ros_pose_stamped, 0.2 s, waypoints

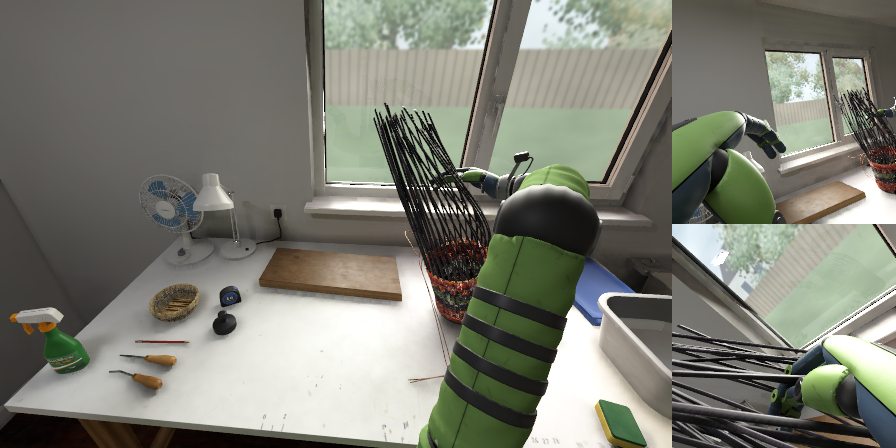R 440 -738 509, 72 66 -22, 68 -74 -1, 0, tips 16 58 142, 23 43 142, 5 31 138. L 666 149 519, -15 -72 -68, -42 67 -61, 118, tips 15 27 141, 23 -110 144, 6 -110 144. Head -40 29. Camera 42 -59 801, 67 -56 -49, -64 -77 0
right_pose: {position: {x: 0.4396, y: -0.7380, z: 0.5093}, orientation: {x: -0.727, y: -0.282, z: -0.583, w: 0.229}}
right_gripper: {position: 0.0000}
right_thumb: {thumb_x: 0.0157, thumb_y: 0.0577, thumb_z: 0.1420}
right_index: {index_x: 0.0234, index_y: 0.0429, index_z: 0.1422}
right_middle: {middle_x: 0.0052, middle_y: 0.0313, middle_z: 0.1382}
left_pose: {position: {x: 0.6658, y: 0.1486, z: 0.5191}, orientation: {x: 0.173, y: -0.900, z: 0.370, w: 0.152}}
left_gripper: {position: 0.1181}
left_thumb: {thumb_x: 0.0151, thumb_y: 0.0275, thumb_z: 0.1409}
left_index: {index_x: 0.0231, index_y: -0.1102, index_z: 0.1438}
left_middle: {middle_x: 0.0061, middle_y: -0.1103, middle_z: 0.1437}
head: {pan: -0.700, tilt: 0.506}

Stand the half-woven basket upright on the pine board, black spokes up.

right_pose: {position: {x: 0.4425, y: -0.7604, z: 0.4908}, orientation: {x: -0.740, y: -0.254, z: -0.588, w: 0.205}}
right_thumb: {thumb_x: 0.0147, thumb_y: 0.0377, thumb_z: 0.1450}
right_index: {index_x: 0.0234, index_y: 0.0449, index_z: 0.1432}
right_middle: {middle_x: 0.0062, middle_y: 0.0443, middle_z: 0.1432}
left_pose: {position: {x: 0.6659, y: 0.1483, z: 0.5191}, orientation: {x: 0.173, y: -0.900, z: 0.370, w: 0.152}}
